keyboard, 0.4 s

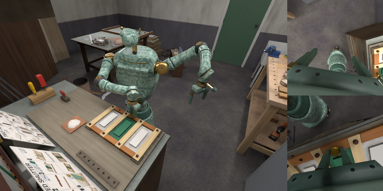R -66 757 755, 1 100 0, 73 -1 -68, 31. L 374 610 759, 0 100 0, -91 0 -42, 110. Base. Camera 827, 1 61 80, 100 -1 0

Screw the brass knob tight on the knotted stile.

R> w1 e6 x9
